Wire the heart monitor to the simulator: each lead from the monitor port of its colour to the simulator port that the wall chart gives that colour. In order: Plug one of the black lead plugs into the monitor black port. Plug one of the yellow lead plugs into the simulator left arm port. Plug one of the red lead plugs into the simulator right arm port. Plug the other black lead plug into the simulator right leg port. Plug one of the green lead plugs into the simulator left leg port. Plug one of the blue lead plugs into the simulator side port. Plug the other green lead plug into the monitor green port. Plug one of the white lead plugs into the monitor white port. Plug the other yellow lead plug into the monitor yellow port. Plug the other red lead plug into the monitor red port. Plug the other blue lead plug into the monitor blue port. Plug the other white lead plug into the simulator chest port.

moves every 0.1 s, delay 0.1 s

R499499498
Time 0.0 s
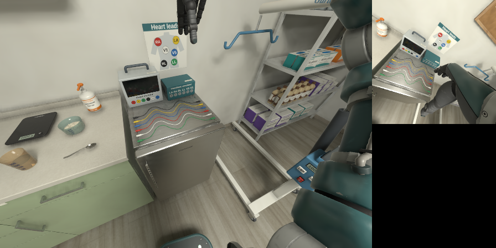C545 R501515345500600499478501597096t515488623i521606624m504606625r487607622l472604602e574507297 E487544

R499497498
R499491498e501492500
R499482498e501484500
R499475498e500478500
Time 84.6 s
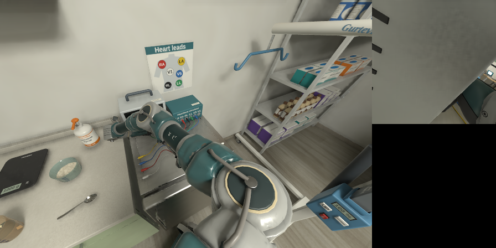C545 R443647379531589533583457537000t519535606i519555608m507546562r490544556l478542550e473573327 E447544

R498498506t500506497i501492495
R497499509t500507496i501491494
R496499508t501509495i502489493m500500501
R497500506t502511495i503487492
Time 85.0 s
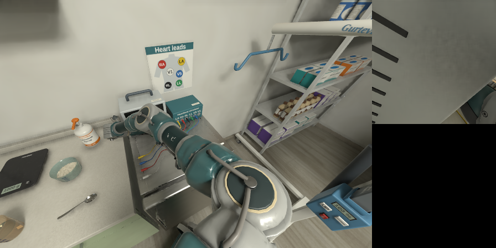C545 R442647382531589533583457537000t517535606i519555608m507546562r490543555l478542550e470575325 E447544

R499500504t503512494i503486491
Rt503514492i503484489
Rt503516491
Rt503512494i503487492
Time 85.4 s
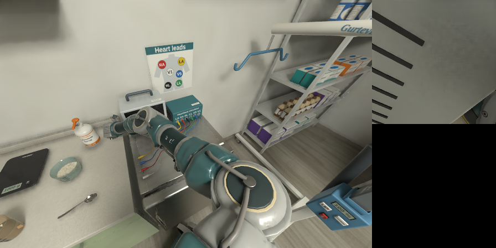C545 R441647383531589533583457537000t517535605i519555608m507546563r490543555l478542550e470575325 E447544

R501499499t501504498i501495497
R503499497t500499500i500501500
R503499497t500498500
R503497496500501500500t500497500i500502500
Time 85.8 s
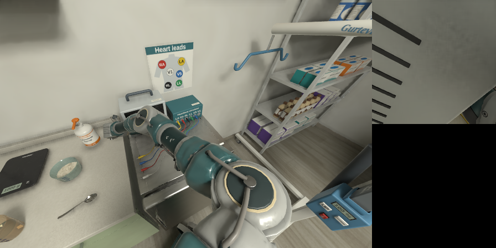C545 R442647382531589533583457537002t517534606i519556608m507546563r490543555l478542550e471574326 E447544

R505486491t500497500i500502500
R508476483t499494502i499507500m500499502r500499501l500499501
R511475470500499500500t499489501i498512500m500499505r500497503l500499503
R513483458499497501500t499489500i498514500m500500506r500498504l501498506
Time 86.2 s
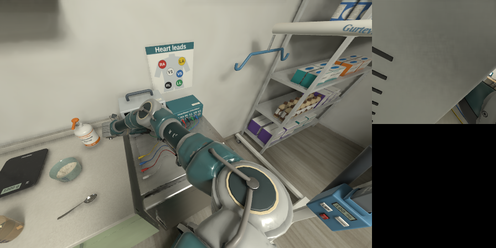C545 R444642379531589533583457536007t517530606i518559608m507545563r490543555l478542550e475569329 E447544

R512492452497493503500t500493499m500500506r500498507l501499504
R511497452496488504500m499500505r500499506
R509499455495485505500i500502500m499499505l501498503
R507500459494484506500r500501503
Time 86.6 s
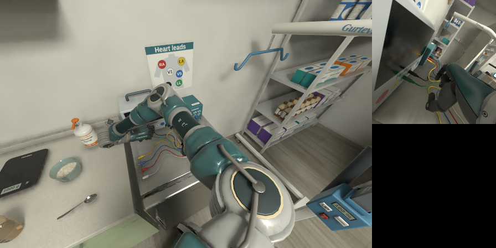C545 R448638359523592533579463549024t517520606i516573608m506545571r490540563l478540555e486559337 E447544

R506501462494484506500m500499502r500500502
R506502464494484505500r500500502l500500502
R506502466494484505500
R505502467494484506500
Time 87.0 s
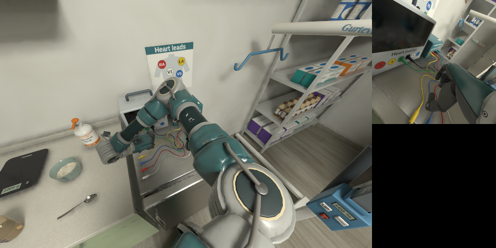C545 R450639344507595529568474569023t517520606i517573608m506543574r490540566l479538559e492556340 E447544

R505502467495483506500l500501501
R506502467495483506500
R506503466494484506500
R506504465494484506500
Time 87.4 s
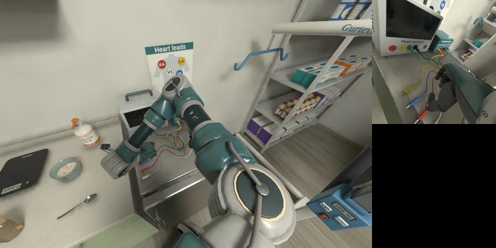C545 R451640332494597523553484583023t517520606i517573608m506543574r490540566l479539560e496555341 E447544

R506506462494484506500
R506509461495484506500
R506512462496486505500e493509498
R505514466496489504500
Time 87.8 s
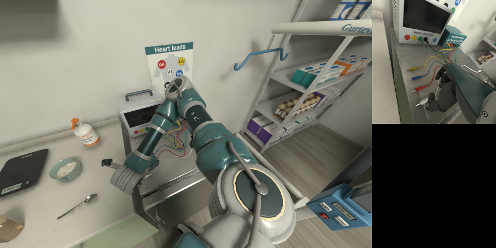C545 R453643314480597511531496595023t517520606i517573608m506543574r490540566l478539560e496558341 E447544

R503509478497494502500
R502504491
R501500498500499500500
hold
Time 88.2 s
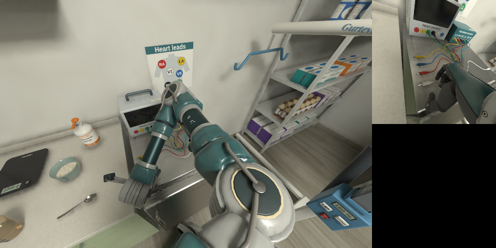C545 R454646307477597506523500597023t517520606i517573608m506543574r490540566l478539560e494560340 E447544

R500499499
hold
hold
R493511509t500504501i500495500
R488523518
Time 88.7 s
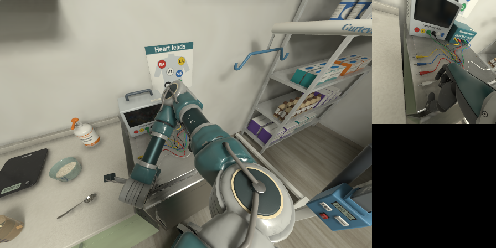C545 R454646307477597506523500597023t517520606i517573608m506543574r490540566l478539560e494561340 E447544

R490527515t500503500i500495500
R497522506t500503500i500495500
R499512500501499501500i500495500
R500504498t501503500i501495500
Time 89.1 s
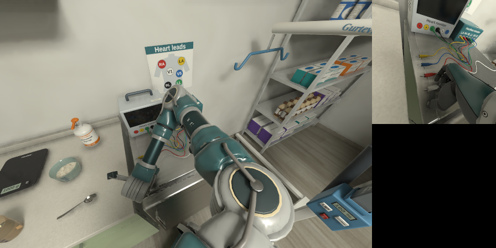C545 R451655313477597506523500597017t517524607i517568608m506543574r490540566l478539560e494564340 E447544

Rt501503500i501495500
Rt501503500i501495500
Rt500503500i500495500
Rt500504500i500495500
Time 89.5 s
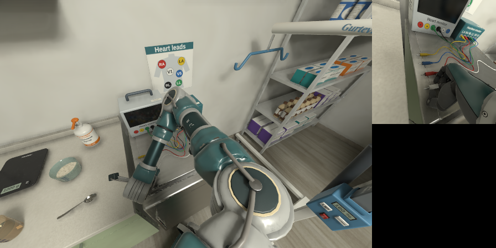C545 R451657313476597506522499598010t518528607i518562608m506543574r490540566l478539560e494565340 E447544

Rt500504500i501495500
Rt500504500i501494500
Rt500504499i501494499
Rt501506496i501493495m500500499r500500499l500500499
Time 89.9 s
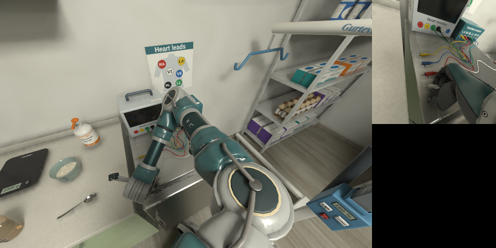C545 R451657313476597506522499598003t518532607i519557609m506543574r490540566l478539560e494565340 E447544

Rt502514491i503487490m500500497r500500497l501500497
Rt502520487i504482486
Rt501519489i504483488m500500497r500500497
Rt501520489i504481488m500500497r500500497l501500497
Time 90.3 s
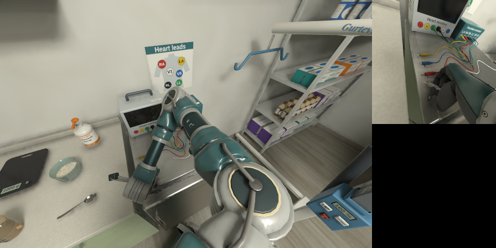C545 R451657313476597506522499598000t519535605i519554607m506543571r490540563l479539557e494565340 E447544

Rm500500497
Ri504481487m500500497r500500497
R501496499t501520488m500500497r500500497l500500498
R501485500
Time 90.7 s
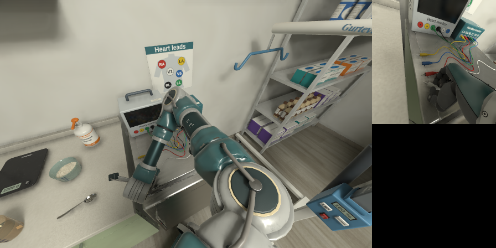C545 R451657313476597506522499598000t519535606i519554608m506543567r490540560l479539555e494565340 E447544

R502476508500501500500m500500497r500501497l500500498
R504472524499504502500
R506475538498509503500
R508482542498513505500i504481485m500501498r499501499l500501499
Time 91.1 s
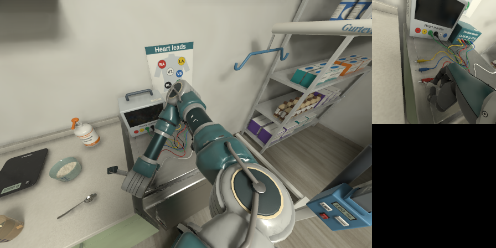C545 R452649317476597506524500597000t519535606i519554608m506543565r491540558l479539553e500559343 E447544

R508489541497516507500e545500507
R507494538497518508500
R508496535497518507500m500501500r500502499l500501499
R507497532498518507500
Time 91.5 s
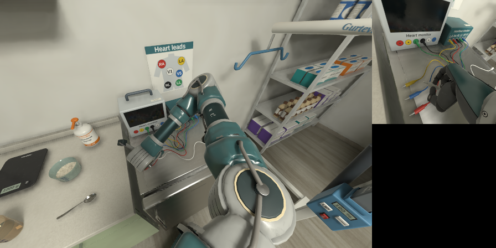C545 R454643335468595508545508589000t519535606i519554608m506544563r490541557l479540552e518556345 E447544

R506498531497518507500
R506500531497518507500
R506500532497518508500
R507501532497518508500
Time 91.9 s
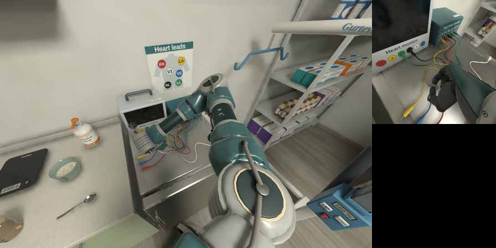C545 R457642351461591514567518572000t519535606i519554608m506545563r490543556l478541551e528557345 E447544

R506503533497518507500
R506506536497518507500
R505508538497516507500e502500500
R504510537498514506500
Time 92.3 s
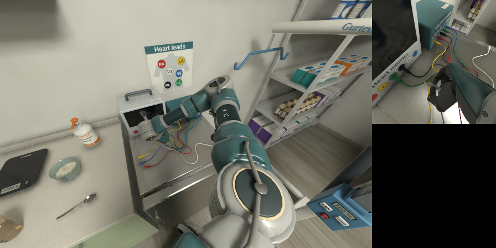C545 R459644366456587521581529551000t519535606i519554608m506545563r490543556l478541551e532558345 E447544

R503508530499510504500
R502505515499505502500
R501500503500502501500
R500499498
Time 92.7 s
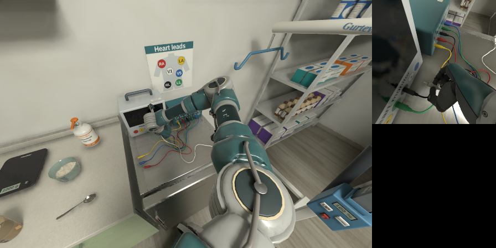C545 R461647376454586524585534541000t519535606i519554608m506545563r490543556l478541551e531558344 E447544

hold
hold
R495501508497502498500
R490503516495504497500
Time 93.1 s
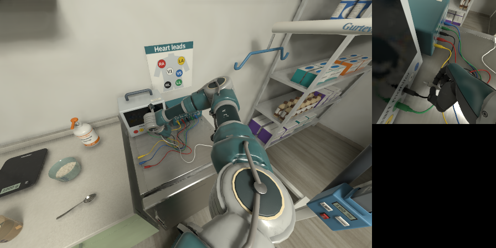C545 R460647377455586524585534540000t519535606i519554608m506545563r490543556l478541551e529558345 E447544

R488502518496504498500
R491501514
R495499510
R497499507500500500500
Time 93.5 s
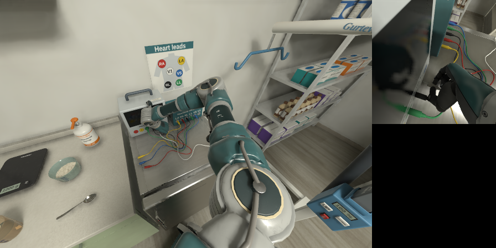C545 R456649384458588522588534534000t519535606i519554608m506545563r490543556l478541551e524559345 E447544

R498499504
hold
hold
hold
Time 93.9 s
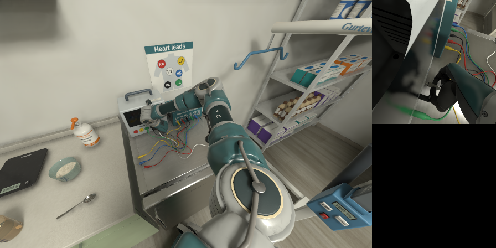C545 R456648386458588522588534534000t518535606i519554608m506545563r490543556l478541551e522559345 E447544

hold
hold
R501500497
R502499495501500500500
R502499494503499501500
